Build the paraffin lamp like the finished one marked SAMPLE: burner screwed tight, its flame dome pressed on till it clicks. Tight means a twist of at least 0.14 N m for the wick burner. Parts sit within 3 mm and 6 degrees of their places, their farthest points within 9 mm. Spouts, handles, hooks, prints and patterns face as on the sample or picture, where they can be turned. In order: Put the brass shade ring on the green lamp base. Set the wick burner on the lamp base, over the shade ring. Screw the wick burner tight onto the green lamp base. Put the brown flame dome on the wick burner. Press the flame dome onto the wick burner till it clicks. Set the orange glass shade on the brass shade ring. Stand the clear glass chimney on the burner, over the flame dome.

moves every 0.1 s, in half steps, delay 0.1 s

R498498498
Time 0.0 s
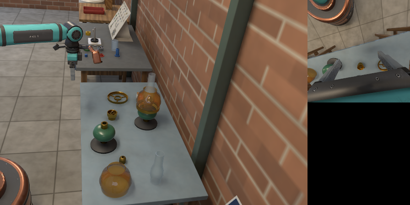C532 R411691591500600500483500598110

E504510
E515536
E528569
E540598
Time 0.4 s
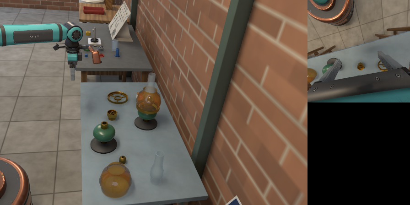C532 R411691591500600500483500598110

E545610
E541601
E529572
hold
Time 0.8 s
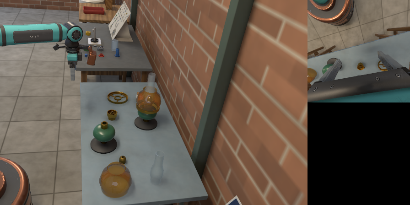C532 R411691591500600500483500598110

hold
hold
hold
hold
hold
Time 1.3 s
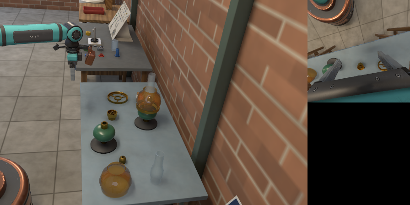C532 R411691591500600500483500598110

R505504507500484500460
R515514517500468500460
R533534537500458500462
R550550553500456500500
R564562568500456500500
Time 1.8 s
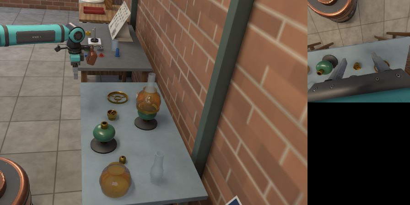C532 R414694594500600500468500595069

R571570575500454500500
R575572578501454498500
R577572578503456499500
R577570578503456500500
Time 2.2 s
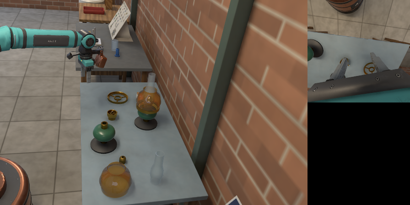C532 R426706607500600499443500582069

R578570579501456498500
R578572578501454499500
R577572576501456499500
R577572576500456500500
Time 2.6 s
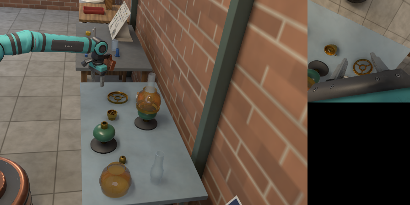C532 R441719621500600500422500563069

R577572575500456500500
R576574576500454500500
R576576574502456499500
R568574569502456499500
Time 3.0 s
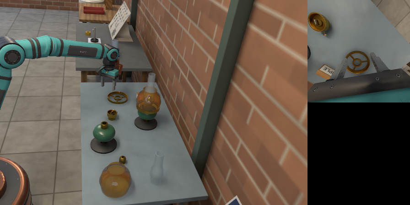C532 R455733635500600499408500539069

R561570562502456499500
R545554544502454499500
R528538527502458500500
R511518511502472498500
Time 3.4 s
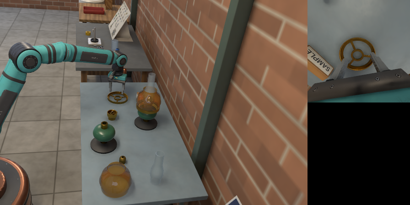C532 R466746647500600500401500512069

R502504502500486498500
hold
R500496498500500500500
hold
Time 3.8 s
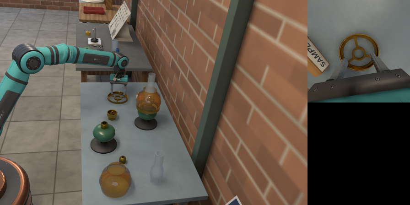C532 R468748648500600500400500499069

R500498498
R498504498
R498512496
R498526494
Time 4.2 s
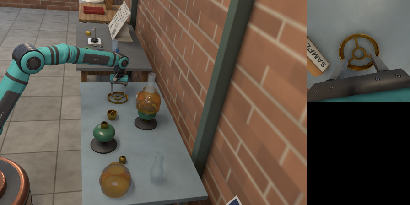C532 R468749648500600500400500499069

R498536494
R498534496
R498524498
R498512498
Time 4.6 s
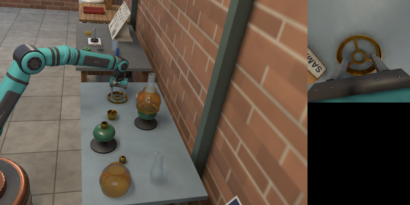C532 R468755648500600500400500499069

R498506498
hold
hold
hold
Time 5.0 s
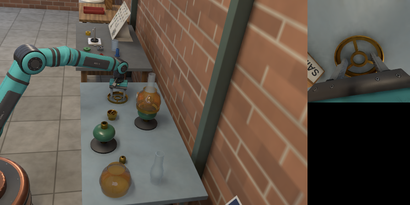C532 R468757648500600500400500499069

R500496498500500500460
R500496498500500500460
R498496498500500500460
R498496498500500500460
R498496498500500500490
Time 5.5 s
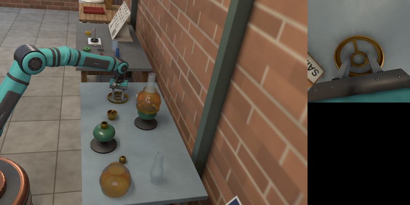C532 R468757648500600500400500499049

R500496498500500500490
R498496498500500500490
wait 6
R498494498
hold
R498494496
hold
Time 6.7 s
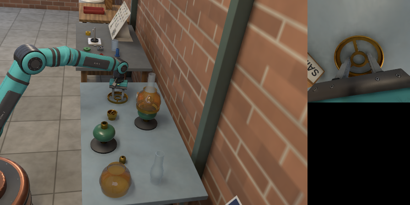C532 R468757648500600500400500499049

hold
hold
R500484498
R498472498
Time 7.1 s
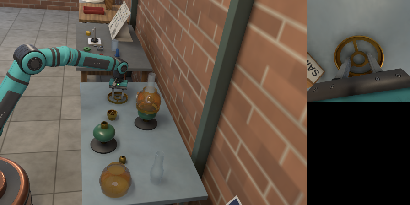C532 R467757648500600500400500499049

R498464492502494500500
R498462482502488500500
R499454458500484500500
R497442434500482500500
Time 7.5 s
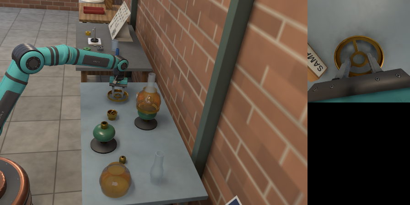C532 R468751646500600500400500495049

R494430411500480500500
R494426399500478500500
R494424392500478500500
R493422393500478500500
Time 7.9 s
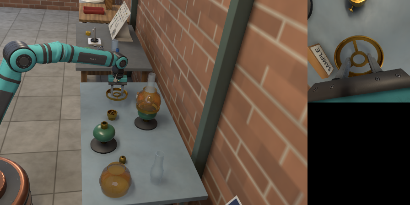C532 R467740630500600500402500482049

R493422393500480500500
R492422393498480500500
R492426392498480499500
R491428391498478499500
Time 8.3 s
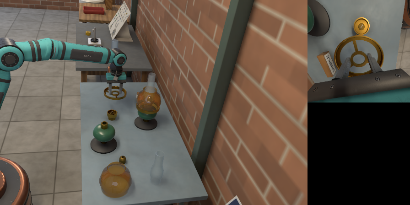C532 R466726612500600501405500469049

R493436385500478500500
R492446379500480500500
R492460375500480500500
R492470373498480499500
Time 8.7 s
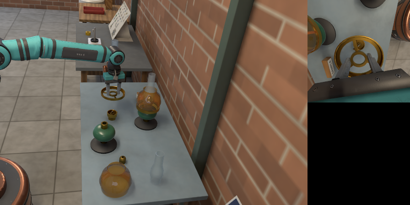C532 R465716591500600501410501457049

R493480371497478501500
R492484371497478501500
R492484370500478500500
R493486370500480500500
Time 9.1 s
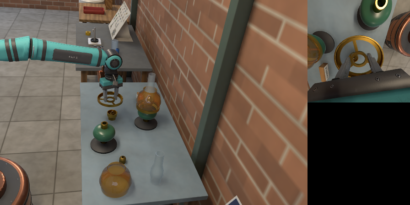C532 R464713569500600500416500445049

R494484370500480500500
R495486372497480500500
R495488379498480499500
R496492392498480499500
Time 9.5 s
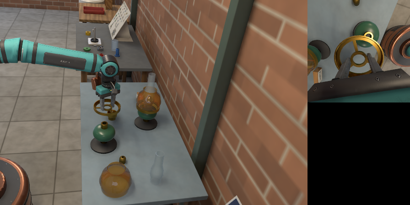C532 R463710546500600501424500435049

R497498419500478500500
R497502448499480501500
R497504475497486500500
R499502490
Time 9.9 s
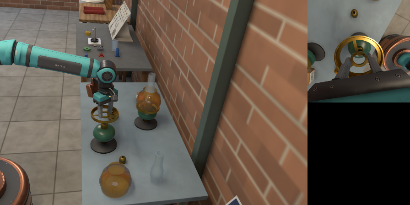C532 R462711532500600501433500425049

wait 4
R498498501
hold
hold
R497508503
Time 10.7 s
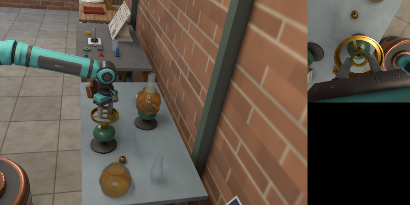C532 R462711531500600500434500425049

R497522503
R497542503
R497554503
R497550503
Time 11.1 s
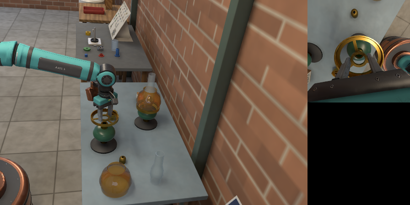C532 R462716532500600500434500425049

R498540501
R499528498
R499524498
R498526501
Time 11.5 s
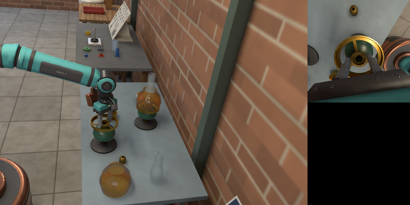C532 R462724532500600500434500425049

R498524501
R498520501
R498514501
hold
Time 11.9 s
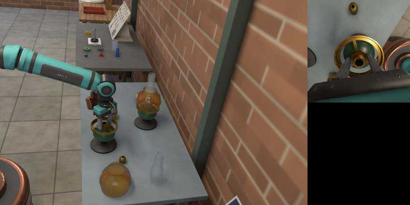C532 R462728532500600500434500425049

R497502500
hold
hold
R498498501
hold
hold
hold
R497498500
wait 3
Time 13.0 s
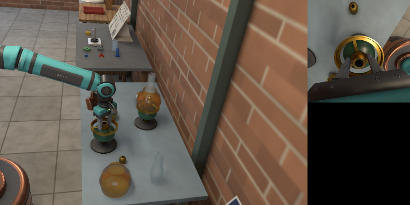C532 R462729532500600500434500425049

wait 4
R497498500500500500515
hold
hold
R500496500
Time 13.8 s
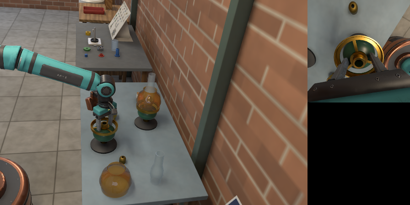C532 R462729532500600500434500425064

hold
R500488500
R497478500
R497460500
R498448501
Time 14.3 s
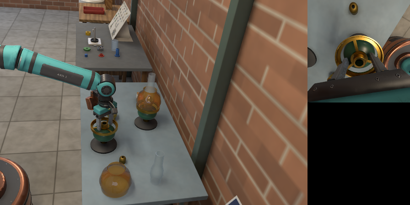C532 R462727532500600500434500425064

R499446511500496500500
R500454524500494500513
R497460552500492500500
R499460579500490500500
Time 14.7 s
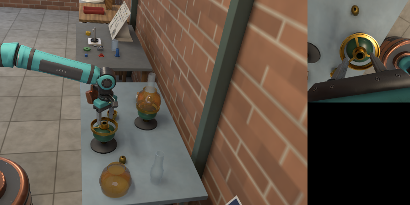C532 R462719534500600500436500423072

R498468605500490500500
R499482618500490500500
R501506623500490500500
R501526622503490500500
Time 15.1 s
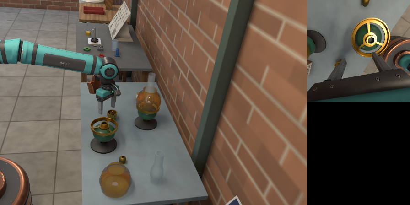C532 R462713550500600499440500420077

R504546615503490500500
R505558609502490499500
R508572601500488500500
R507578595502488499500
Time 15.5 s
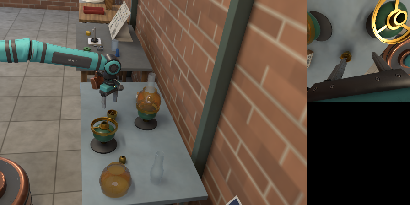C532 R463720572500600500445500416077

R508580585503490501500
R506574573502490499500
R505558553502490499500
R501542531500490500500
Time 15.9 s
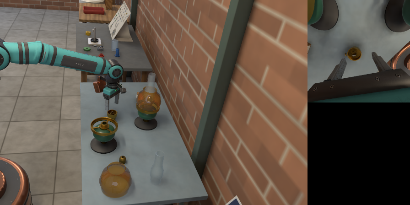C532 R465735588500600500451500413077

R499520512
R499508503
R499500498502498499500
R499498498
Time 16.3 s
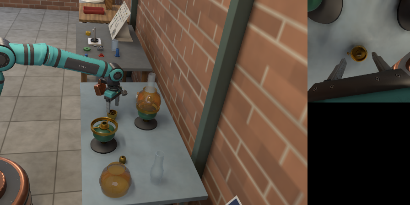C532 R465740592500600499455499411077

hold
hold
R499504498
R498510496
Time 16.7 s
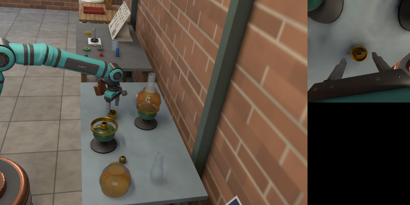C532 R465741592500600500456500410077

R498524496
R498534496
R498534496
R498524496
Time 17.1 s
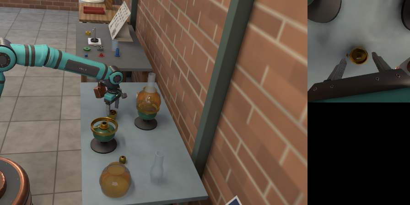C532 R465746592500600500456500410077

R496512497
R497506499
hold
hold
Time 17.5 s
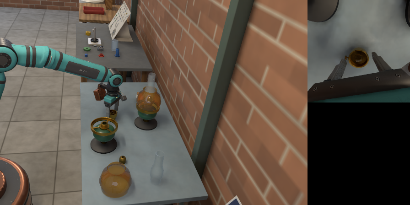C532 R465749592500600500456500410077

R499498498500500500460
R499498498500500500460
R499498498500500500460
R499496498500500500490
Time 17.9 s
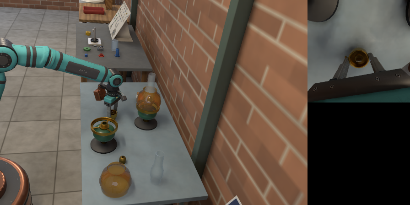C532 R465749592500600500456500410057

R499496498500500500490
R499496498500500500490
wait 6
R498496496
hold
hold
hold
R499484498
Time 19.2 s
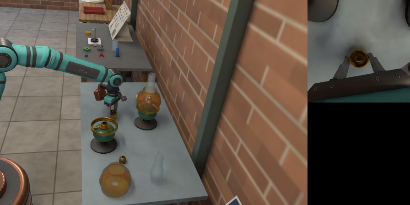C532 R465749592500600500456500410057

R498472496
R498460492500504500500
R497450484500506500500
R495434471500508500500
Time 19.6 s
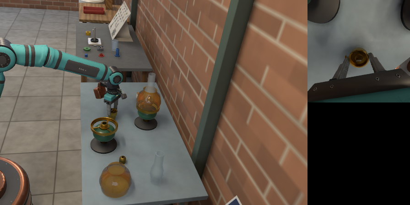C532 R465744591500600500455500411058

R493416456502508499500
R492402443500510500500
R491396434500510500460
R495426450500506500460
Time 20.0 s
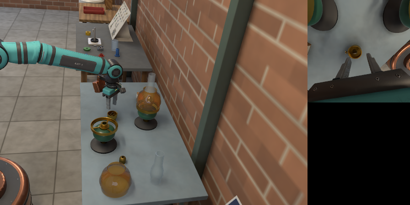C532 R464730583500600500450500413047

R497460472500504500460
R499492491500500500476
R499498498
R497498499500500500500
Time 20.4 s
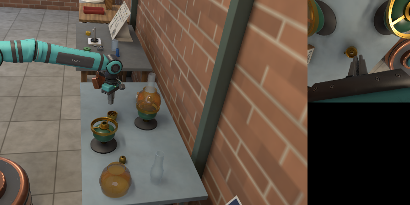C532 R464723578500600500448500415000

hold
hold
R499506503500496500540
R499516510500490500540
R503538524500488500540
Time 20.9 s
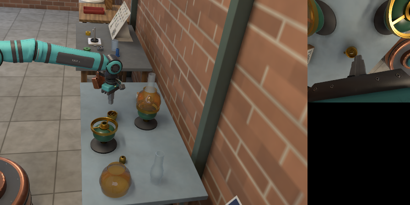C532 R464723579500600500448500414008

R507554535500488500540
R507568542500488500529
R506568542500486500500
R505554531500486500500
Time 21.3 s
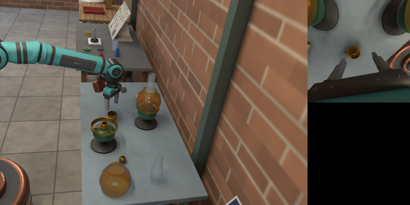C532 R465732584500600500455500411077

R503536521500488500500
R501516508
R499504503502496499500
hold
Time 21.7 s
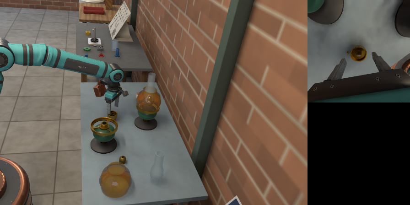C532 R466740589500600500462499408077

hold
hold
R497504499
R497512497
R497526497
